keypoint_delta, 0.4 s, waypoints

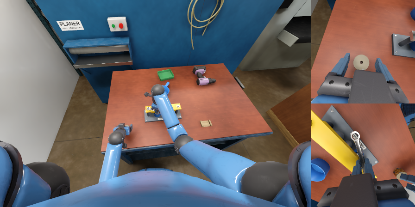R 12 719 436, 0 100 1, -38 1 -92, 14. L -218 770 334, -5 77 64, 100 0 8, 78. Base. Head 0 55. Camera 845, 0 82 57, 100 0 0

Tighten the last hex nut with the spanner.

R488500481501501480501500511 L499499498501501501501501501 B500500500
